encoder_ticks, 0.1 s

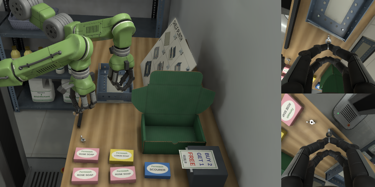R joints -9 -56 78 90 124 143 -1, 334 -155 95, 2 2 -100, -69 72 0, 0, tips 19 -3 146, 18 9 146, -18 6 145, -18 -4 146. L joints -31 -3 63 52 121 146 0, 468 -41 117, 1 -1 -100, 89 46 0, 0, tips 18 6 146, 18 -7 146, -18 -4 145, -18 5 145. Torso joints 818. Base. Camera 467 -964 791, 7 79 -61, 100 -4 6
1942,1405,2935,3074,3463,3676,2040,0,19,-3,146,18,9,146,-18,6,145,-18,-4,146,1691,2016,2766,2644,3430,3714,2047,0,18,6,146,18,-7,146,-18,-4,145,-18,5,145,818,0,0,2048

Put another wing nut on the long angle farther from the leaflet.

1847,1495,2897,3049,3477,3678,2133,0,19,22,128,18,-29,119,-18,-29,120,-18,33,118,1772,1975,2824,2642,3388,3760,2022,0,18,-21,128,18,31,119,-18,30,120,-18,-29,120,818,0,0,2048
